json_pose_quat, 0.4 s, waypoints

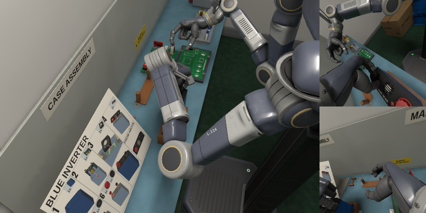R 411 -231 253, 20 74 -64, 97 -25 0, 50, tips 15 14 124, 24 79 125, 6 80 125, -10 40 66, -21 39 60. L 363 -48 200, 1 1 -100, 37 93 1, 33, tips 15 -23 124, 23 -71 125, 6 -71 125, -10 -40 66, -22 -39 60. Base. Camera 253 622 950, 16 -59 -79, -96 -29 2
{"right": {"position": [0.411, -0.231, 0.253], "rotation": [0.257, -0.717, -0.554, -0.336], "gripper": 0.050, "thumb": [0.015, 0.014, 0.124], "index": [0.024, 0.079, 0.125], "middle": [0.006, 0.080, 0.125], "ring": [-0.010, 0.040, 0.066], "little": [-0.021, 0.039, 0.060]}, "left": {"position": [0.363, -0.048, 0.200], "rotation": [0.002, 0.189, 0.982, 0.004], "gripper": 0.033, "thumb": [0.015, -0.023, 0.124], "index": [0.023, -0.071, 0.125], "middle": [0.006, -0.071, 0.125], "ring": [-0.010, -0.040, 0.066], "little": [-0.022, -0.039, 0.060]}, "base": [0.000, 0.000, 0.000]}

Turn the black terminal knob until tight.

{"right": {"thumb": [0.015, 0.015, 0.124], "ring": [-0.010, 0.040, 0.065]}, "left": {"position": [0.360, -0.049, 0.200], "rotation": [0.001, -0.239, 0.971, 0.003], "thumb": [0.016, -0.023, 0.124], "index": [0.024, -0.071, 0.125], "middle": [0.006, -0.070, 0.125], "ring": [-0.010, -0.041, 0.065], "little": [-0.021, -0.039, 0.060]}}
